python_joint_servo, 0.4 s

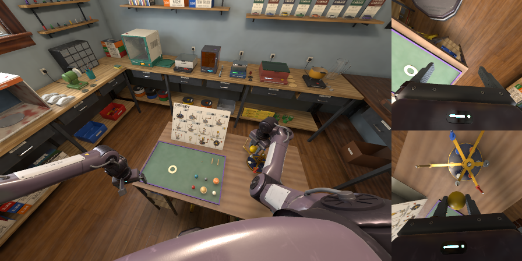R joints 24 10 48 70 -70 -101 -81, 469 -477 189, 0 1 -100, -97 -22 0, 42. L joints 76 42 -113 88 -57 -9 135, 458 234 139, 0 0 -100, 0 100 0, 110. Torso joints 925. Base. Camera 133 -21 854, 64 -17 -75, -26 -97 0
right.servo_j([0.424, 0.182, 0.834, 1.221, -1.218, -1.768, -1.415])
right.gripper.move(0.042)
left.servo_j([1.325, 0.739, -1.975, 1.528, -0.989, -0.160, 2.349])
left.gripper.move(0.110)
torso.move(0.925)
base.move(0.000, 0.000, 0.000)

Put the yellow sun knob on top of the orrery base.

right.servo_j([0.415, 0.310, 0.849, 1.118, -1.166, -1.694, -1.597])
right.gripper.move(0.032)
left.servo_j([1.324, 0.739, -1.976, 1.525, -0.988, -0.159, 2.348])
